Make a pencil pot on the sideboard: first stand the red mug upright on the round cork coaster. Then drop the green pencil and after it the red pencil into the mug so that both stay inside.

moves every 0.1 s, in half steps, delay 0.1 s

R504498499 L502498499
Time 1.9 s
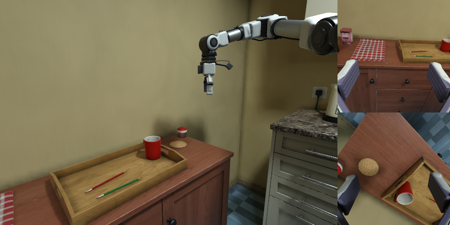C513 R545525458500600500492500400096e618450478 L480523251441507580580495560096e550450200

R504500499497500499500
R502500499495502497500
R497504499487504494500
R492508496480506490500
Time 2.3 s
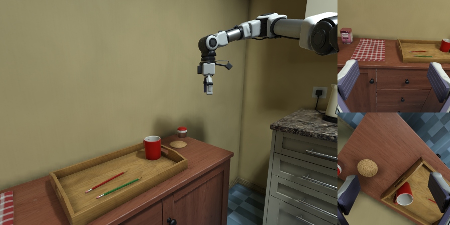C513 R544526458502600496491496401096e616448477 L480523251441507580580495560096e549450200

R488510496475510487500
R484512495470514485500
R481514494465516484500
R479514494463518485500
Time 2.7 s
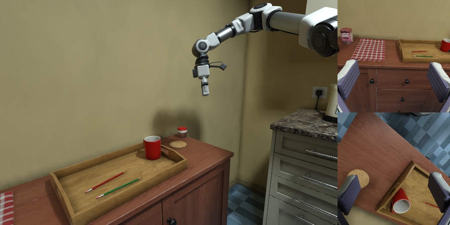C513 R541529457512596476481478404096e604440473 L480523251440507580580495560096e550450200

R479514494464518487500
R479514494466520486500
R479514494466522488500
R479514492466524488500
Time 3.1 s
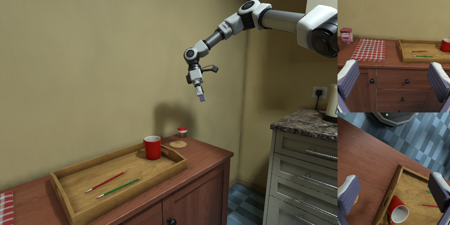C513 R536532456516586452466459415096e591441469 L480523251440507580580495560096e550450200

R479514492468526487500
R479514494468526487500
R477514495471526489500
R477514495471528489500
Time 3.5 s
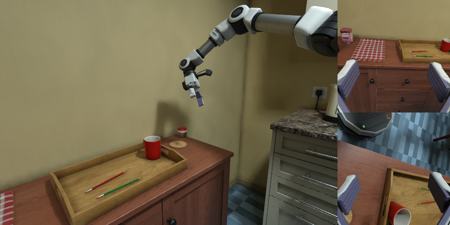C513 R531535455513572432448447433096e581447467 L480523251440507580580495560096e550450200

R477514493473530488500
R477516495473532488500
R477514495473532490500
R477514495475532489500
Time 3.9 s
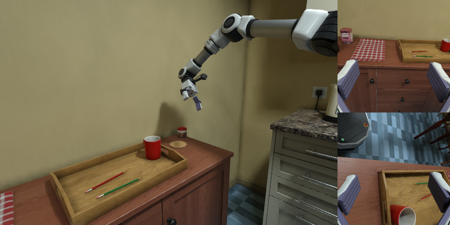C513 R526539454503557418431442457096e575456466 L480523251441507580580495560096e550450200

R477514495477534489500
R477516495479536488500
R475514496480536490500
R476514497480536490500
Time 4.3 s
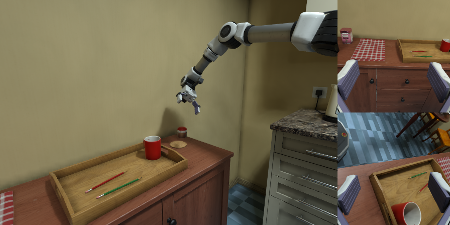C513 R520542453487545411419443483096e573463466 L480523251441507580580495560096e550450200

R476514497482538489500
R476516497483538487500
R482512497489530491500
R493506498494514496500
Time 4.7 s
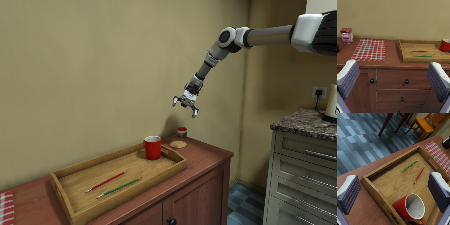C513 R515545453469536412414450509096e573467467 L480523251441507580580495560096e550450200

hold
hold
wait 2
R504496499
R505494496
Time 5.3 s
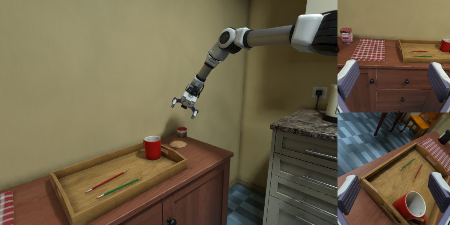C513 R515545453468536412414450511096e573467467 L480523251441507580580495560096e550450200

hold
hold
hold
R493504498494516496500
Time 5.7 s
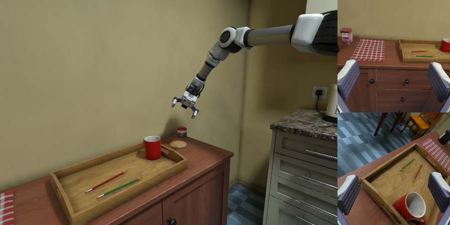C513 R515545453468536412414450511096e574466467 L480523251441507580580495560096e550450200

R482512497489530491500
R477516499487538487500
R475516500487538485500
R474516498489540485500
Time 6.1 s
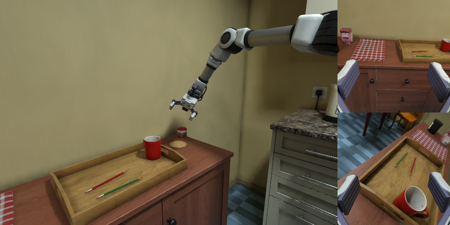C513 R511548452452532418415458534096e575467468 L480523251441507580580495560096e550450200

R476516497491540484500
R476516497491540486500
R477516499491538486500
R475516500492540484500
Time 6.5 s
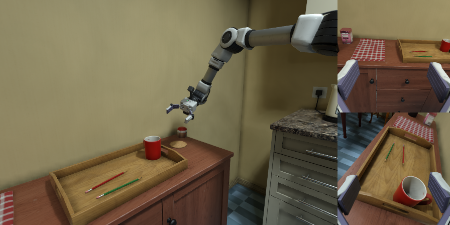C513 R505552452435533431424470558096e576467469 L480523251441507580580495560096e550450200

R475516500492540484500
R477516499494538483500
R477518499494538483500
R477518499494538483500
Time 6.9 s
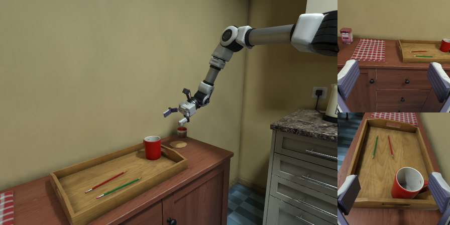C513 R500556452423538449439482577096e575464468 L480523251441507580580495560096e550450200

R477516499494538483500
R477516499496538482500
R477518499496538482500
R478518499496538480500
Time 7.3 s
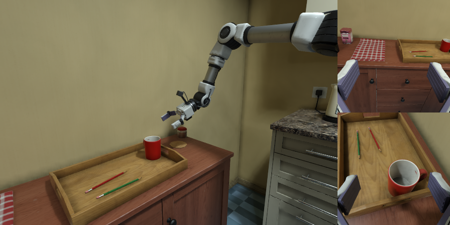C513 R495560452417547468460491591096e571462465 L480523251441507580580495560096e550450200

R479518501496538480500
R477518501496538480500
R478518499497538480500
R481516500498534482500
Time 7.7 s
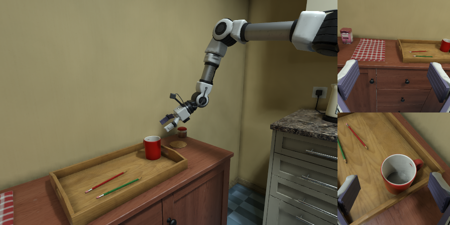C513 R490564452419557488483498599096e563459458 L480523251441507580580495560096e550450200

R483512499497530484500
R490508501496522489500
R494504500499514492500
hold
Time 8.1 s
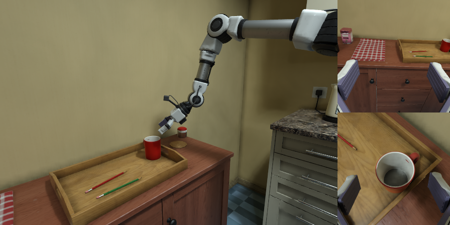C513 R487566452423564499499500600096e557457452 L480523251441507580580495560096e550450200

hold
hold
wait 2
R501500502
hold
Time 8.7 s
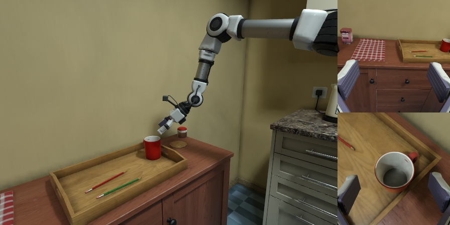C513 R487566452423564500500500600096e556457451 L480523251441507580580495560096e550450200

hold
hold
R498506501
R494518500
R484536501
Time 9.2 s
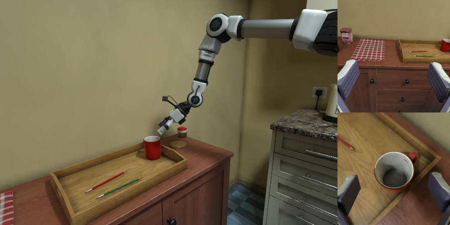C513 R486567453423564500500500600096e555459450 L480523251441507580580495560096e550450200

R477550499
R473554501
R477552499
R483540499
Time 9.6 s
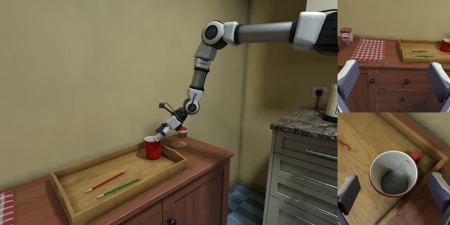C513 R481577453424564500499500600096e548469444 L480523251441507580580495560096e550450200

R489526499
R494514502
R498508501
hold
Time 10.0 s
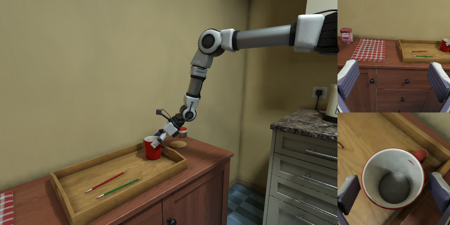C513 R479582453423564500500500600096e546474442 L480523251441507580580495560096e550450199

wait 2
R503498501500500500460
R503498501500500500460
R502498499500500500460
R502498499
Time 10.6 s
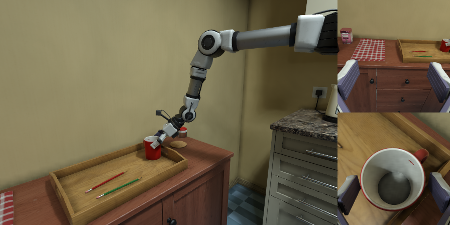C513 R479583453424564500500500600096e546474442 L480523251441507580580495560096e550450199

hold
R502498499500500500460
R503498501500500500460
R503498501500500500490
R503498501498500501490
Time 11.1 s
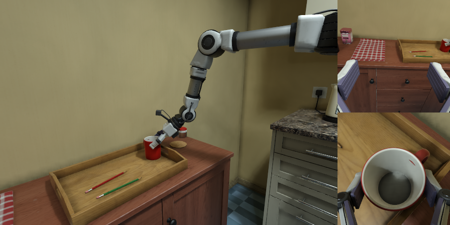C513 R478583453424564500499500600077e546474442 L480523251441507580580495560096e550450200

R502498499500500500490
hold
hold
hold
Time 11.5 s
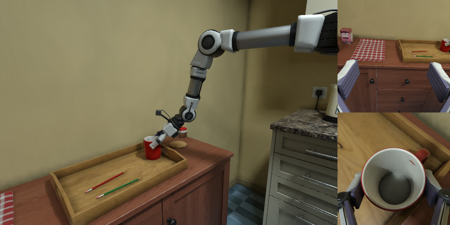C513 R478583453424565500500500600077e546474442 L480523251441507580580495560096e550450200

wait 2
R502492499
R499484498
R496464495
R495444491
R496412493501502502500
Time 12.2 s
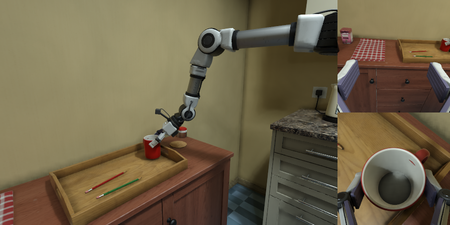C513 R478579452424565500500500600077e547468442 L480523251441507580580495560096e550450199

R500392500499504503500
R520394527499508503500
R541418554500512500500
R558458572500514500500
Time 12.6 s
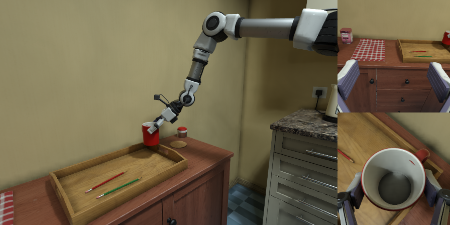C513 R479560454423564503504500600077e557453450 L480523251441507580580495560096e550450199

R560492573500512500500
R549512558501510502500
R531512536
R516506516500504500500 L501500497
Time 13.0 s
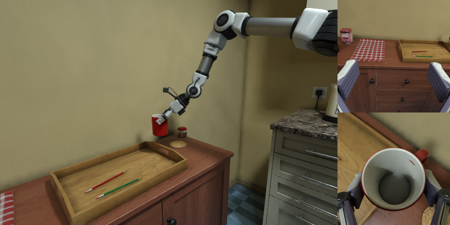C513 R489559467424564508511500599077e567454460 L480523251441507580580495560096e550450200

hold
hold
hold
hold
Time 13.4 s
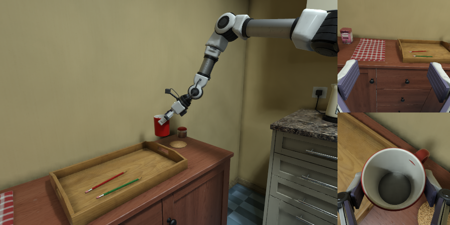C513 R490560468424564509512500599077e568454461 L480523251441507580580495560096e550450199

hold
R511502509
R521508520501504502500
R539520540501508502500
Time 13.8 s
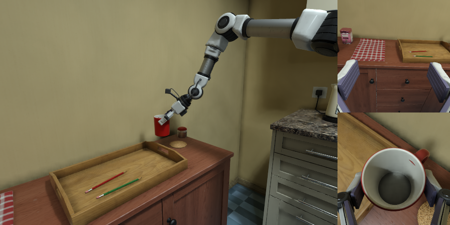C513 R491560469424564509512500599077e569455462 L480523251441507580580495560096e550450200

R555530558500510500500
R568542570500512500500
R575548578500514500500
R571554575500516500500
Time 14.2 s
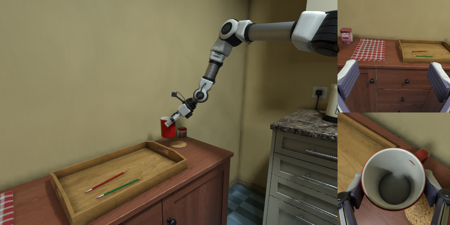C513 R501567481425564515519500598077e578463469 L480523251441507580580495560096e550450199

R562554566502514499500
R542552543502510499500
R519546519
R505536503
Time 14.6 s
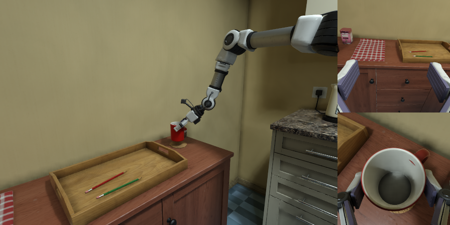C513 R512579493426564520527500596077e578471470 L480523251441507580580495560096e550450200

R501524497
R503510497
R504502499
R504500499
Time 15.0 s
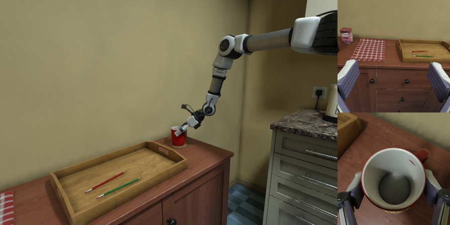C513 R511583493426564521527500596077e574474468 L480523251441507580580495560096e550450200

hold
hold
hold
R502498499
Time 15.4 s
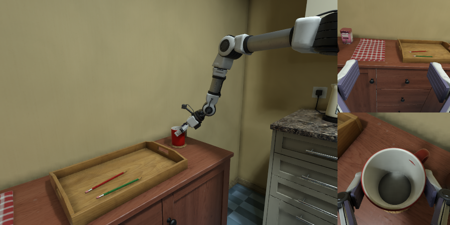C513 R511583493426564521527500596077e574474468 L480523251441507580580495560096e550450200

hold
hold
hold
R502496499
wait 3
R502498499500500500519
hold
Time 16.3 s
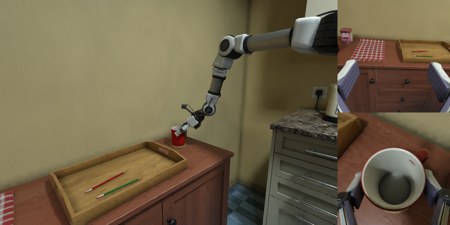C513 R511583493426564521527500596077e574474468 L480523251441507580580495560096e550450200

hold
hold
hold
hold
hold
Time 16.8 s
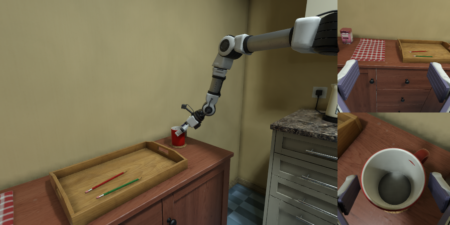C513 R511584493426564521527500596096e574474468 L480523251441507580580495560096e550450200

hold
R503496497
hold
hold
R502498499
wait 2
R507486496500498500500
R513470489500494500500
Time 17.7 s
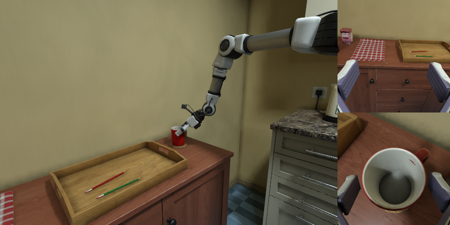C513 R512583493426564521527500596096e575473469 L480523251441507580580495560096e550450200

R519444475500486500500
R516426454500478500500
R499428427500474500500
R476442403500470500500
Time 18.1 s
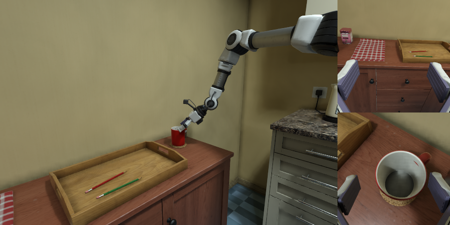C513 R514573487425565513517499598096e591466476 L480523251441507580580495560096e550450200

R455464389500470500500
R443480386500470500500
R437496388500470500500
R436504391500470500500
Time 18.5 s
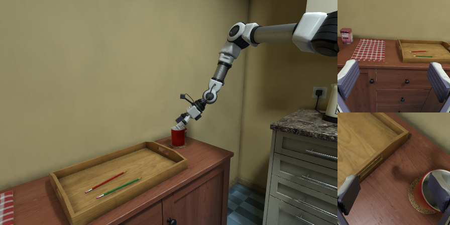C513 R505567466424565499498499600096e577459468 L480523251441507580580495560096e549450200

R437512392497470499500
R437516392497470499500
R434520396500470500500
R432522396500470500500
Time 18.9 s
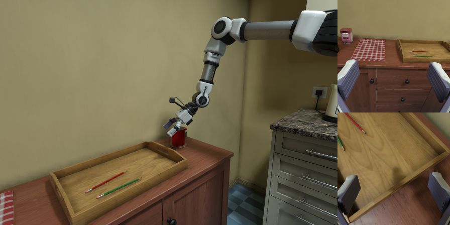C513 R492570445426566484478500598096e556460452 L480523251440507580580495560096e550450200

R432524396500470500500
R432524398500470500500
R435524399500470500500
R432524398499470498500
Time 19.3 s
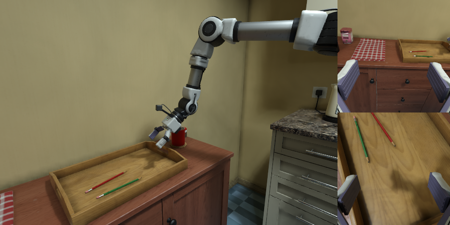C513 R478575425431566470459499591096e541465434 L480523251440507580580495560096e550450199

R432526398499470498500
R436528403500472500500
R445528417500476500500
R457526434498480501500
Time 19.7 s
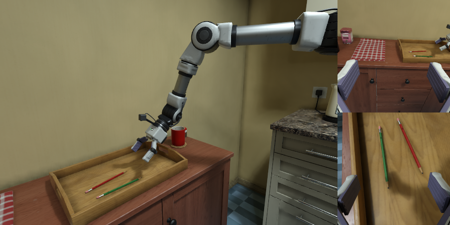C513 R465580406440567457442500581096e534475418 L480523251440507580580495560096e550450199

R474520460499486503500
R489514480
hold
R500500500500500500500
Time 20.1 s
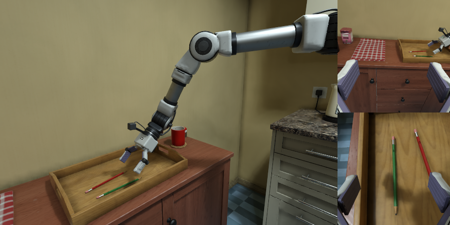C513 R460584398443567452435500576096e533481414 L480523251441507580580495560096e550450199

hold
R503500501
hold
hold
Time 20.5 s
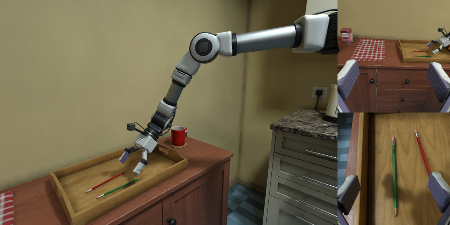C513 R460584398443567452435500576096e533481414 L480523251441507580580495560096e550450199

hold
R506498504
hold
R503498503
hold
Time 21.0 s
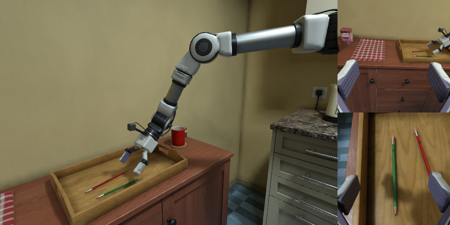C513 R460584399443567452435500576096e533481414 L480523251441507580580495560096e550450199

hold
hold
R505506503500500500460
R507518502500500500460
R508532504500500500460
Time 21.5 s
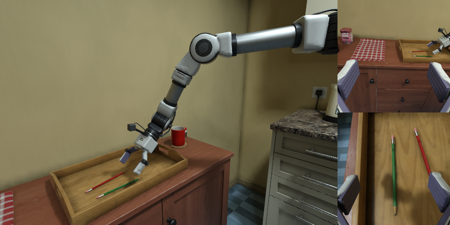C513 R461586399443567452435500576082e533483414 L480523251441507580580495560096e550450199

R508540506500500500460
R508542506500500500471
R508538504
R505528503
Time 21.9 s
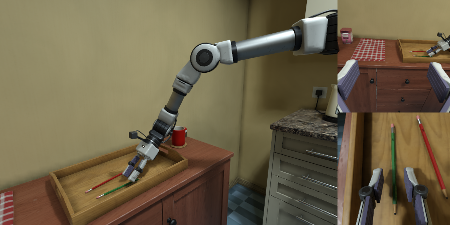C513 R461594400444567452435500576030e534491414 L480523251441507580580495560096e550450199

R505518503
R503510501
hold
hold
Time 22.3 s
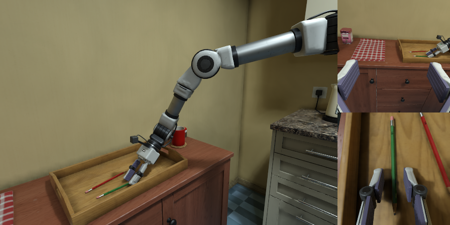C513 R462597400443567452435500576030e534494413 L480523251441507580580495560096e550450199

hold
R502502499500500500490
R502502499500500500490
R502504499500500500472
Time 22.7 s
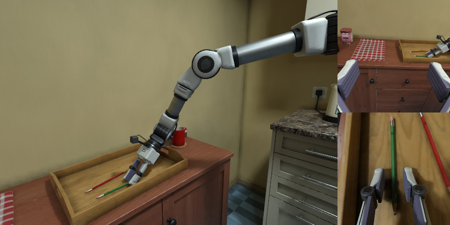C513 R462597400443567452435500576020e534494413 L480523251441507580580495560096e550450200

hold
hold
R503502501
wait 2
R503498501503500501500
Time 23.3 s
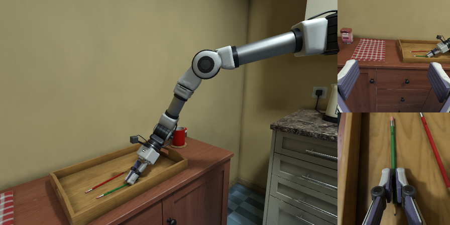C513 R462597400443567452435500576006e534495413 L480523250441507580580495560096e550450200

R503490501505498503500
R506476504511492507500
R508458510516488509500
R516444522523484511500
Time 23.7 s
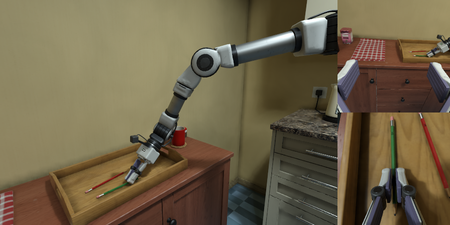C513 R462595400443568453433494574006e533489414 L480524251441507580580495560096e550450199

R522436535528480514500
R528436547530476515500
R532442557530476515500
R534448565532476515500
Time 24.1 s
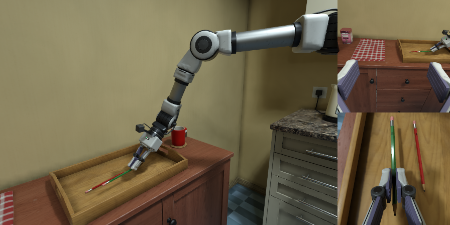C513 R466583407442570459425474561006e535474420 L480523251441507580580495560096e550450199

R535452568532476515500
R539456571532476515500
R542458575532474515500
R542460577532474513500
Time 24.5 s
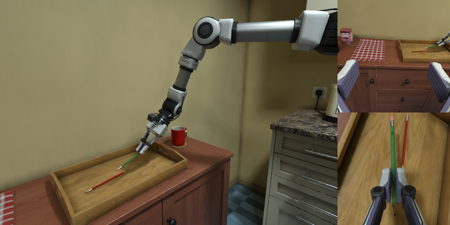C513 R472574421441572465421455541006e541463432 L480523251441507580580495560096e550450199

R543462578534476512500
R543466578534476512500
R544468580534474512500
R544468582534474512500
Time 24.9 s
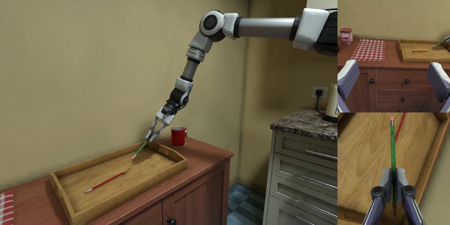C513 R480567436440574471420441515006e551456445 L480523251441507580580495560096e550450199

R545470584533474510500
R545470584531474511500
R545470586531474511500
R548472587533474510500
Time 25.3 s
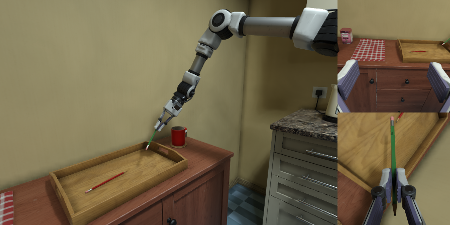C513 R488561452438575476425435488006e565453458 L480523251441507580580495560096e550450199

R548472587533472510500
R547474590533472510500
R547474590530472509500
R546474588530472509500
